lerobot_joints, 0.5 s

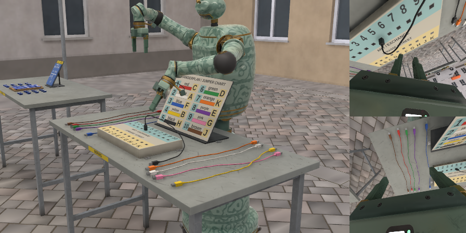R joints 132 42 -103 106 157 -115 80, 417 -187 1234, 0 0 -100, -35 94 0, 110. L joints 83 64 -95 130 66 -97 80, 467 302 1013, 59 20 -78, 25 87 42, 27. Torso joints 383. Base. Camera 850 1951 1395, -28 -93 -24, -96 29 -1
{"right_j1.pos": 131.5, "right_j2.pos": 41.6, "right_j3.pos": -103.5, "right_j4.pos": 105.5, "right_j5.pos": 156.9, "right_j6.pos": -115.0, "right_j7.pos": 79.6, "right_grip.pos": 100, "left_j1.pos": 83.2, "left_j2.pos": 64.1, "left_j3.pos": -95.3, "left_j4.pos": 130.1, "left_j5.pos": 66.5, "left_j6.pos": -97.2, "left_j7.pos": 80.1, "left_grip.pos": 25, "t1.pos": 382.7, "forward.pos": 0.0, "left.pos": 0.0, "turn_left.pos": 0.0}

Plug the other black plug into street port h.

{"right_j1.pos": 131.5, "right_j2.pos": 41.6, "right_j3.pos": -103.5, "right_j4.pos": 105.5, "right_j5.pos": 156.8, "right_j6.pos": -115.0, "right_j7.pos": 79.6, "right_grip.pos": 100, "left_j1.pos": 82.5, "left_j2.pos": 75.2, "left_j3.pos": -98.2, "left_j4.pos": 125.2, "left_j5.pos": 53.0, "left_j6.pos": -79.4, "left_j7.pos": 29.6, "left_grip.pos": 24, "t1.pos": 382.6, "forward.pos": 0.1, "left.pos": -0.1, "turn_left.pos": 0.0}
